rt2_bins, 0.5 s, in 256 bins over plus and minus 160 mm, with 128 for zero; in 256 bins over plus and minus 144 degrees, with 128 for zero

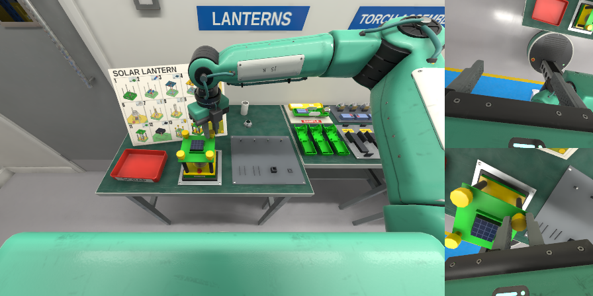R 478 40 152, 0 0 -100, 59 -81 0, 23. L 307 467 565, 0 0 -100, 0 -100 0, 110. Base. Head 0 52. Camera 129 2 513, 61 0 -79, 0 -100 0

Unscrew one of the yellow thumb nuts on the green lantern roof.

0 129 128 128 128 129 95 166 128 128 128 128 128 128 0 128 128 128 128 128
